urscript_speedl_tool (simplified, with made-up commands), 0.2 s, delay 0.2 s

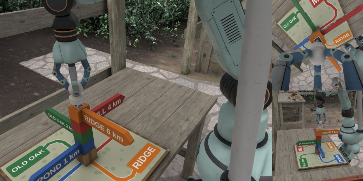R -185 331 563, 1 100 -1, 98 -1 -20, 35, tips 0 -25 146, 22 13 146, -22 13 146. Base. Camera 1434, 0 52 85, 100 -1 0

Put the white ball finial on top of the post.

speedl(in_tool([0.030, -0.014, 0.034, 0.00, -0.01, 0.04]), a=5)
rq_move(219)
set_thumb([0.000, 0.000, 0.000])
set_index([0.000, 0.000, 0.000])
set_middle([0.000, 0.000, 0.000])
set_base([0.000, 0.000, 0.00])
